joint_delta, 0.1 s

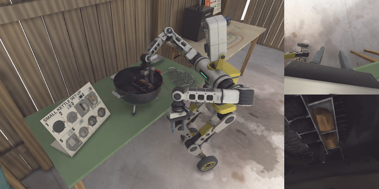R joints -45 137 34 100 -44 65 91, 426 -228 910, -12 23 -97, -89 -46 0, 47. L joints -39 137 42 92 -70 91 -58, 461 345 1009, 0 31 -95, 100 0 0, 47. Torso joints 316. Base. Camera 824 880 1773, -22 -73 -64, -96 29 0

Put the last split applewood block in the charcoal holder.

R542483511482503562494500 L500501500500500500500500 B500500500
